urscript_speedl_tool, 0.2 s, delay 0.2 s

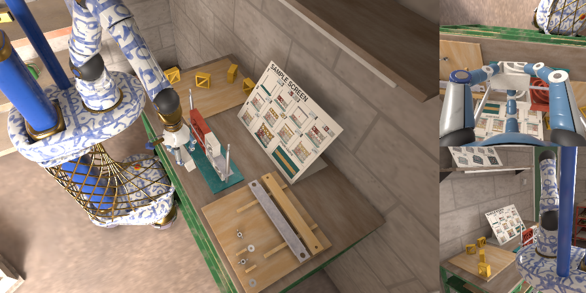R -128 804 542, 7 100 -4, -5 4 100, 44, tips 0 -34 145, 28 14 146, -22 10 147. Base. Camera 992, 0 81 58, 100 0 0

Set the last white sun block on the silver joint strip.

speedl(in_tool([-0.155, 0.053, 0.042, 0.00, 0.00, 0.05]), a=5)
rq_move(205)
set_thumb([0.000, 0.000, 0.000])
set_index([0.000, 0.000, 0.000])
set_middle([0.000, 0.000, 0.000])
set_base([0.000, 0.000, 0.00])
